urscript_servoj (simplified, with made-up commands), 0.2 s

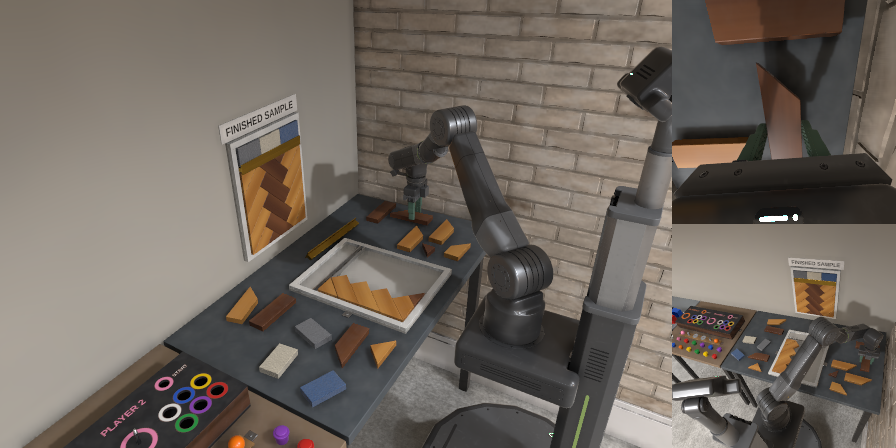R joints 35 56 61 0 64 -36, 534 -415 40, -1 0 -100, 2 -100 0, 49. Torso joints 407. Base. Camera -152 1126 946, 49 -72 -49, -84 -54 -5
servoj([0.6140, 0.9703, 1.0668, -0.0018, 1.1087, -0.6321])
rq_move(142)
set_torso([0.407])
set_base([0.000, 0.000, 0.0000])

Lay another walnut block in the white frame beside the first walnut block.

servoj([0.5971, 0.9036, 1.1202, -0.0062, 1.1160, -0.5206])
rq_move(153)
set_base([0.000, 0.000, -0.0001])
